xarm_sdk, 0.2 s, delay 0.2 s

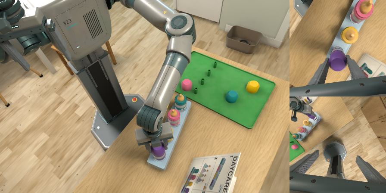R 337 -217 545, 0 0 -100, -50 -87 -1, 128. L 655 -77 143, 0 0 -100, 50 87 0, 56. Base. Camera 946 -227 998, -51 27 -82, 63 76 -14
right.set_servo_cartesian([336.8, -217.4, 544.5, -179.7, 0.0, -30.0])
right.set_gripper_position(850)
left.set_servo_cartesian([655.4, -76.6, 142.6, 179.8, 0.2, 150.2])
left.set_gripper_position(373)
base.move(0.0, 0.0, 0.0)

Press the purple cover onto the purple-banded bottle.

right.set_servo_cartesian([338.9, -217.9, 544.4, -179.8, 0.0, -30.0])
left.set_servo_cartesian([655.0, -76.0, 140.6, 179.8, -0.1, 150.3])
left.set_gripper_position(311)
base.move(0.1, -0.1, 0.0)
